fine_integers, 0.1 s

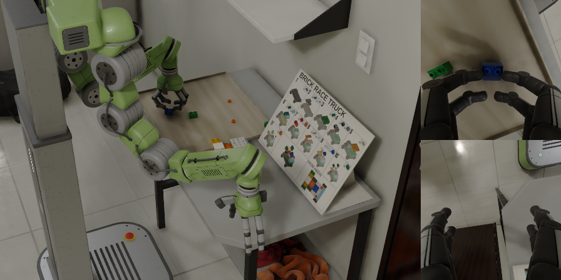R 312 -529 101, 0 0 -100, 14 99 0, 126, tips 18 -74 147, 18 74 147, -18 74 147, -18 -74 147. L 379 225 28, 0 0 -100, -81 59 0, 25, tips 18 22 131, 18 -19 131, -18 -13 129, -18 13 129. Base. Camera -323 -1700 1439, 32 72 -61, 91 -41 0
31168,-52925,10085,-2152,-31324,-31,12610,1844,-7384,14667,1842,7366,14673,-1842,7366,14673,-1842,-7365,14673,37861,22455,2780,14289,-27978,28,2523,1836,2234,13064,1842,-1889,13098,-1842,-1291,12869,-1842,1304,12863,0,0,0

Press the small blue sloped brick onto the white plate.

31131,-52945,10075,-2152,-31322,-25,12610,1844,-7381,14668,1842,7362,14674,-1842,7362,14674,-1842,-7362,14674,37965,22209,4694,14159,-28050,22,1030,1837,1918,12937,1842,-1361,12904,-1842,-1278,12876,-1842,1292,12870,6,1,2
